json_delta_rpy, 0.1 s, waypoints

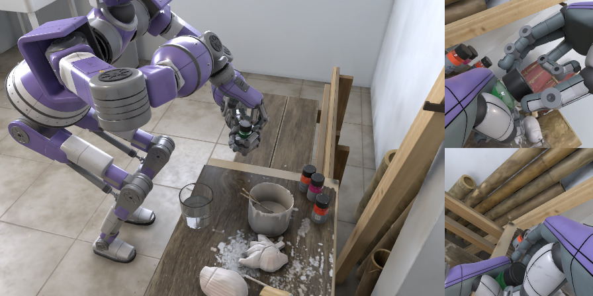R 528 -101 375, 0 0 -100, 100 -5 0, 37, tips 15 21 124, 24 73 125, 6 73 125, -10 40 65. L 508 -160 331, -26 -97 0, -97 26 0, 0, tips 16 -53 116, 21 -36 75, 5 -33 74, -9 -29 68. Camera 677 -894 942, -20 75 -63, 97 26 0

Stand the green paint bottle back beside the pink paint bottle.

{"right": {"position": {"x": -1.2, "y": 0.9, "z": 0.0}, "rotation": {"roll": 0.0, "pitch": 0.0, "yaw": 16.0}, "thumb": {"thumb_x": -0.2, "thumb_y": 0.3, "thumb_z": 0.0}, "index": {"index_x": 0.0, "index_y": -0.1, "index_z": 0.0}, "middle": {"middle_x": -0.2, "middle_y": 0.2, "middle_z": 0.0}, "ring": {"ring_x": 0.0, "ring_y": 0.0, "ring_z": 1.0}}, "left": {"position": {"x": 0.1, "y": 0.0, "z": 0.1}, "rotation": {"roll": 0.1, "pitch": 0.0, "yaw": 0.0}, "thumb": {"thumb_x": 3.4, "thumb_y": -15.8, "thumb_z": -6.8}, "index": {"index_x": -0.7, "index_y": 2.1, "index_z": -5.0}, "middle": {"middle_x": -0.1, "middle_y": -0.5, "middle_z": -4.2}, "ring": {"ring_x": 0.0, "ring_y": -1.3, "ring_z": -2.7}}}
